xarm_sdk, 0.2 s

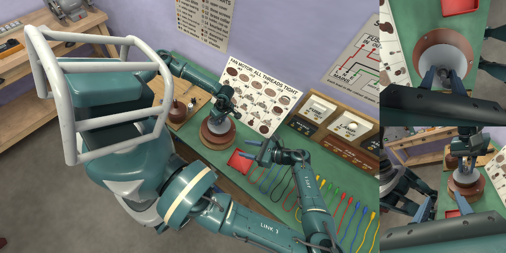R 372 -230 212, -17 85 -50, 98 19 -1, 55. L 452 -43 141, 0 0 -100, -97 26 0, 36. Base. Camera -10 -288 928, 36 37 -85, 67 -74 -3
right.set_servo_cartesian([371.9, -229.9, 211.8, -178.9, -59.9, 100.0])
right.set_gripper_position(425)
left.set_servo_cartesian([452.1, -43.3, 140.8, 179.9, 0.2, -105.0])
left.set_gripper_position(276)
base.move(0.0, 0.0, 0.0)

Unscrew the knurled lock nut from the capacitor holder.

right.set_servo_cartesian([371.9, -229.9, 212.1, -179.0, -59.9, 100.1])
left.set_servo_cartesian([452.0, -43.1, 140.7, 179.5, -0.2, -132.5])
